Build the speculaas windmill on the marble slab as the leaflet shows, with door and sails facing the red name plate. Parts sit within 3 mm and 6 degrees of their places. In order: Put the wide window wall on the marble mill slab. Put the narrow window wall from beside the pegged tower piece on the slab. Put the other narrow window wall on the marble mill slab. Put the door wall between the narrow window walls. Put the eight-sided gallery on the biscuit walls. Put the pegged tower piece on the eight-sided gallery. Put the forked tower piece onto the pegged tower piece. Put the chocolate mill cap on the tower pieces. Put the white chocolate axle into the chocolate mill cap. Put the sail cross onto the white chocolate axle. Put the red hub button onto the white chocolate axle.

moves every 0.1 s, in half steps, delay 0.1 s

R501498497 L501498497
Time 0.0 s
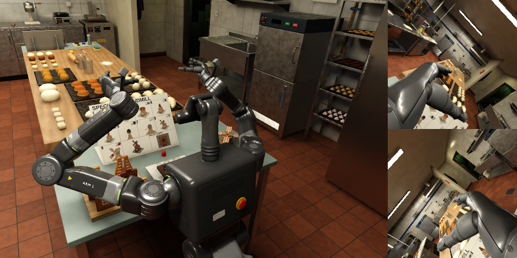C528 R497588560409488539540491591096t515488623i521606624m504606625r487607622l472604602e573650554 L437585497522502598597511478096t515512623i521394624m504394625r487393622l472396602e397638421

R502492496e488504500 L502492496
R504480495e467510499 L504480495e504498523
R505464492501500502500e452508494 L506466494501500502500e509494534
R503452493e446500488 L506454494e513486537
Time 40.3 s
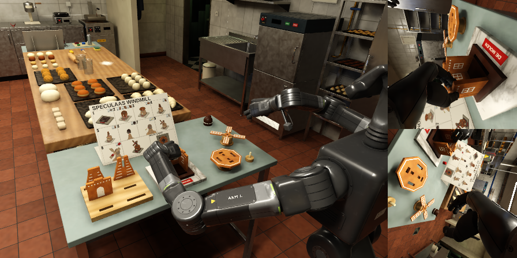C528 R578631521510559580401517501038t515520624i524573625m507573625r490540566l479539560e660620521 L480677497466569563415507447005t514466624i524446626m506445625r490458556l478458551e508646387

hold
Lt502489497i498507497m500504498r500499500
L503498498501500502500t501496499i499502499m500501499
L503500498504500502500t500501500i500499500m500499500r500501500
L503500498504500502500t500501500i500499500m500499500r500501500
Lt500502500i500498500m500498500
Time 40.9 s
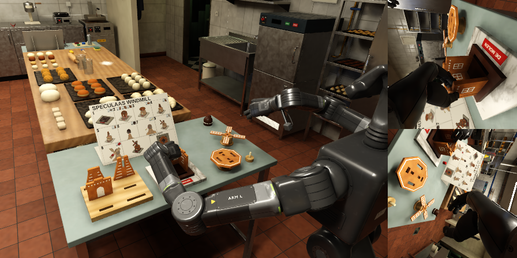C528 R578631521510559580401517501038t515520624i524573625m507573625r490540566l479539560e660620521 L480677497465569564415506447007t514467625i524445626m506444626r490457556l478458551e508646386

Lt500502500i500498500m500498500
L503496501t501505500i500493500m500494500r500500501l500501501
Lt501506500i500490500m500492500r500502503l500501503
Lt501503500r500501506
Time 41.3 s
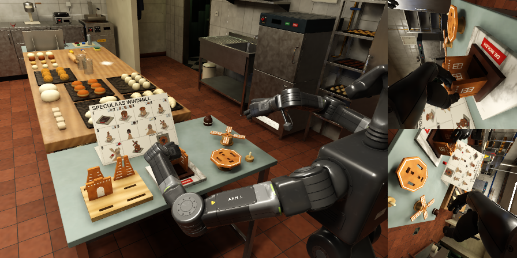C528 R578631521510559580401517501038t515520624i524573625m507573625r490540566l479539560e660620521 L480678497465568564415506447013t514469625i524442626m506441626r490458556l478459551e508646386

Lt500498500i500498500m500499500r500501504l501501506
Lt500502500i500496500m500496500r500500503l501500504
L503492498t500508500i500491500m500491500r500500502
L508476493498500501500m500490500r500500502l500500502e495484491
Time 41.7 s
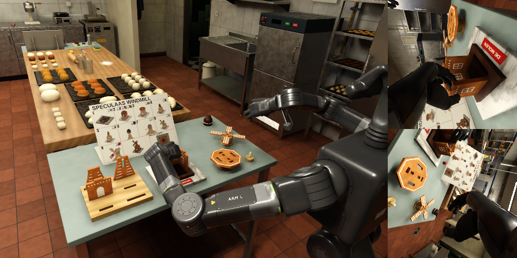C528 R578631521510559580401517501038t515520624i524573625m507573625r490540566l479539560e660620521 L480678497465568564415506447021t515472625i524435626m506435626r490460561l478460556e508646386

L511458487497500499500r500500502e490474487
L512448481496498498500r500500502
L509444476499494498500r500500502l500500501
L489446467499484498500r500500502
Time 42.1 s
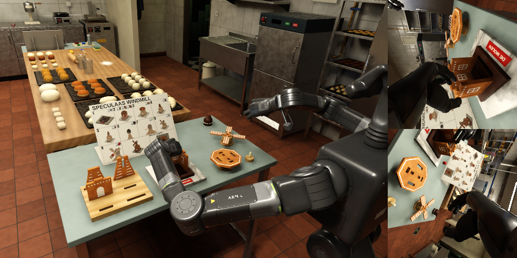C528 R578631521510559580401517501038t515520624i524573625m507573625r490540566l479539560e660619521 L481671495465569563416506447039t515480625i524426626m506426626r490460564l478460558e507642383

L466448462499472498500l501501501
L448456461499464498500
R502498499 L444466466497460499500
L445476467497460499500
